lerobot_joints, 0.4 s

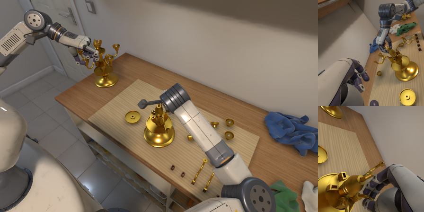R joints 76 32 -62 112 59 -80 29, 544 -34 1050, 13 -3 -99, 74 67 8, 3, tips 16 37 124, 24 56 125, 7 53 125, -10 43 56, -22 42 51. L joints 102 81 -72 105 131 -72 -33, 458 300 1195, 13 -27 -96, -43 85 -30, 25, tips 17 -19 106, 17 -74 107, 6 -44 74, -10 -40 66, -21 -39 60. Torso joints 677. Base. Camera 131 -288 1603, 54 40 -74, 59 -81 -1
{"right_j1.pos": 76.0, "right_j2.pos": 32.3, "right_j3.pos": -62.3, "right_j4.pos": 112.0, "right_j5.pos": 59.4, "right_j6.pos": -80.1, "right_j7.pos": 28.9, "right_grip.pos": 3, "right_thumb_x.pos": 15.8, "right_thumb_y.pos": 36.8, "right_thumb_z.pos": 124.3, "right_index_x.pos": 24.0, "right_index_y.pos": 55.5, "right_index_z.pos": 124.9, "right_middle_x.pos": 6.7, "right_middle_y.pos": 53.4, "right_middle_z.pos": 125.2, "right_ring_x.pos": -9.8, "right_ring_y.pos": 43.2, "right_ring_z.pos": 56.1, "right_little_x.pos": -21.7, "right_little_y.pos": 41.6, "right_little_z.pos": 51.3, "left_j1.pos": 101.9, "left_j2.pos": 80.7, "left_j3.pos": -72.3, "left_j4.pos": 104.8, "left_j5.pos": 130.5, "left_j6.pos": -72.2, "left_j7.pos": -33.0, "left_grip.pos": 26, "left_thumb_x.pos": 16.6, "left_thumb_y.pos": -18.9, "left_thumb_z.pos": 106.4, "left_index_x.pos": 16.7, "left_index_y.pos": -74.2, "left_index_z.pos": 107.4, "left_middle_x.pos": 6.2, "left_middle_y.pos": -43.6, "left_middle_z.pos": 73.9, "left_ring_x.pos": -9.8, "left_ring_y.pos": -40.2, "left_ring_z.pos": 66.0, "left_little_x.pos": -21.4, "left_little_y.pos": -38.7, "left_little_z.pos": 59.6, "t1.pos": 676.6, "forward.pos": 0.0, "left.pos": 0.0, "turn_left.pos": 0.0}

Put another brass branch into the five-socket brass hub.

{"right_j1.pos": 75.2, "right_j2.pos": 32.3, "right_j3.pos": -60.8, "right_j4.pos": 107.1, "right_j5.pos": 68.1, "right_j6.pos": -74.5, "right_j7.pos": 12.4, "right_grip.pos": 0, "right_thumb_x.pos": 16.7, "right_thumb_y.pos": 47.3, "right_thumb_z.pos": 121.0, "right_index_x.pos": 22.7, "right_index_y.pos": 50.9, "right_index_z.pos": 122.9, "right_middle_x.pos": 5.7, "right_middle_y.pos": 48.4, "right_middle_z.pos": 122.2, "right_ring_x.pos": -10.0, "right_ring_y.pos": 43.4, "right_ring_z.pos": 56.0, "right_little_x.pos": -21.1, "right_little_y.pos": 40.7, "right_little_z.pos": 52.1, "left_j1.pos": 101.9, "left_j2.pos": 80.7, "left_j3.pos": -72.3, "left_j4.pos": 104.7, "left_j5.pos": 130.5, "left_j6.pos": -72.2, "left_j7.pos": -33.1, "left_grip.pos": 26, "left_thumb_x.pos": 16.6, "left_thumb_y.pos": -19.0, "left_thumb_z.pos": 106.3, "left_index_x.pos": 16.7, "left_index_y.pos": -74.2, "left_index_z.pos": 107.4, "left_middle_x.pos": 6.2, "left_middle_y.pos": -43.5, "left_middle_z.pos": 73.3, "left_ring_x.pos": -9.8, "left_ring_y.pos": -40.3, "left_ring_z.pos": 65.5, "left_little_x.pos": -20.9, "left_little_y.pos": -38.8, "left_little_z.pos": 59.0, "t1.pos": 676.5, "forward.pos": 0.0, "left.pos": 0.1, "turn_left.pos": 0.0}
